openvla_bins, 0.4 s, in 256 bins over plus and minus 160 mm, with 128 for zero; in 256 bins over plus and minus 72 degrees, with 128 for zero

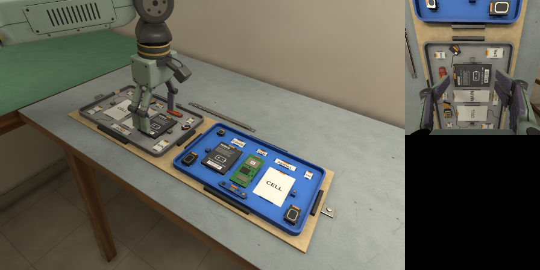R -105 -46 602, -7 78 62, -56 49 -67, 91. Camera 381, 7 -78 -62

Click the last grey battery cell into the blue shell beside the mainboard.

127 134 133 128 128 128 193
